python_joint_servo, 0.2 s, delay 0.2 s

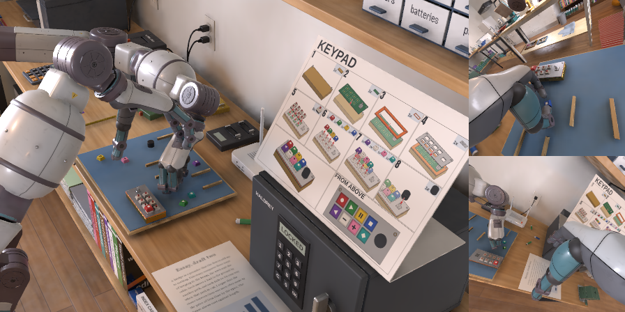R joints 12 78 68 122 88 -98 21, 498 -546 340, 0 0 -100, 100 0 0, 119, tips 21 -14 152, 30 130 154, 6 130 155. L joints 116 -1 -85 75 112 -75 -65, 615 -316 29, -1 0 -100, 72 69 0, 11, tips 24 -36 133, 26 -80 135, 9 -54 93. Torso joints 278. Camera 243 -1536 1018, 34 75 -57, 92 -40 1
right.servo_j([0.207, 1.359, 1.192, 2.123, 1.543, -1.717, 0.358])
right.gripper.move(0.119)
right.move_thumb(0.021, -0.014, 0.152)
right.move_index(0.030, 0.130, 0.154)
right.move_middle(0.006, 0.130, 0.155)
left.servo_j([2.025, -0.020, -1.490, 1.307, 1.960, -1.306, -1.133])
left.gripper.move(0.011)
left.move_thumb(0.024, -0.036, 0.133)
left.move_index(0.026, -0.080, 0.135)
left.move_middle(0.009, -0.054, 0.093)
torso.move(0.278)

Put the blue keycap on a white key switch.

left.servo_j([2.018, -0.021, -1.492, 1.305, 1.955, -1.304, -1.136])
left.move_thumb(0.024, -0.036, 0.134)
left.move_index(0.026, -0.080, 0.136)
left.move_middle(0.009, -0.054, 0.092)
